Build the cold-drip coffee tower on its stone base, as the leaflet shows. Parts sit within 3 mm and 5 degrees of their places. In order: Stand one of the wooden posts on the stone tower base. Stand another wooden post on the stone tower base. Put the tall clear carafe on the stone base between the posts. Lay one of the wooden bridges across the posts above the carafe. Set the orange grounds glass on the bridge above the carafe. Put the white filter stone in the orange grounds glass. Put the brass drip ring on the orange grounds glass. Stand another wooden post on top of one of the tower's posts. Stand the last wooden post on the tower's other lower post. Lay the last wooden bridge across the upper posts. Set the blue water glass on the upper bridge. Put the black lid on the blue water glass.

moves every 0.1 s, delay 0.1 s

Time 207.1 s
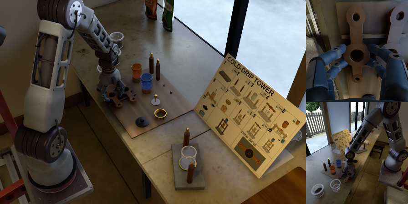C545 R451762526499600500587501550042t520471646i518529646m482528646r482471646e429624476

R512473486500503500500
R523471474500504500500
R530472465500505500500
R533475462500506500500
R534478460500506500500
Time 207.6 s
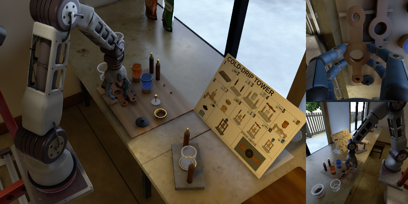C545 R460749515499600501590501545042t519471646i518529646m482528646r482471646e429617463

R535480460499506500500
R535482460499507500500
R535482459499507499500
R535483459500506499500
R535484459499506500500
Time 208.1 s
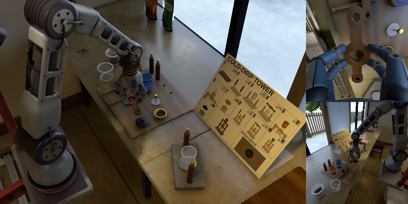C545 R476740496499600501594501535042t519471646i518529646m482528646r482471646e430612447

R536485459499507500500
R536485458499507500500
R536485458500506499500
R536486458499506499500
R536487458499506500500
